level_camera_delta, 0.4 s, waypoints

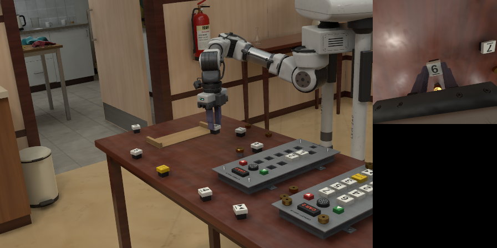R 60 495 1525, 1 100 0, 67 -1 74, 29. Base. Camera 585, -2 30 95, 100 8 0

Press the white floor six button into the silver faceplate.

R549490407500449500494 B500500500
